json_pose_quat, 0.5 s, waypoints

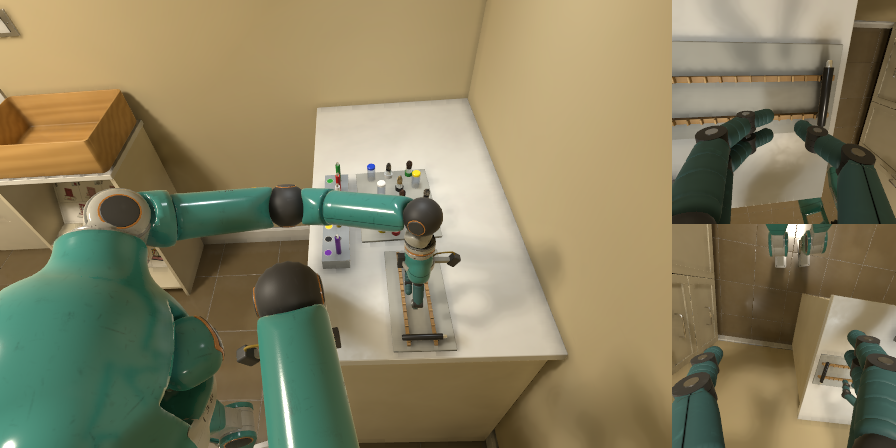R 337 -79 1079, 0 0 -100, 0 100 0, 126, tips 0 -75 146, 12 74 147, -12 74 147. L 576 129 884, -3 -11 -99, -25 -96 11, 21, tips 0 19 145, 12 -18 147, -12 -19 146. Base. Camera 367 -309 1670, 8 66 -75, 98 -20 -7
{"right": {"position": [0.337, -0.079, 1.079], "rotation": [0.002, 0.000, -1.000, 0.002], "gripper": 0.126, "thumb": [0.000, -0.075, 0.146], "index": [0.012, 0.074, 0.147], "middle": [-0.012, 0.074, 0.147]}, "left": {"position": [0.576, 0.129, 0.884], "rotation": [0.056, 0.990, -0.129, -0.007], "gripper": 0.021, "thumb": [0.000, 0.019, 0.145], "index": [0.012, -0.018, 0.147], "middle": [-0.012, -0.019, 0.146]}, "base": [0.000, 0.000, 0.000]}

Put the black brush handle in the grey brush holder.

{"right": {"position": [0.336, -0.079, 1.079], "rotation": [0.002, 0.000, -1.000, 0.001]}, "left": {"position": [0.582, 0.061, 0.869], "rotation": [-0.010, 0.993, -0.108, -0.055], "middle": [-0.012, -0.018, 0.146]}}
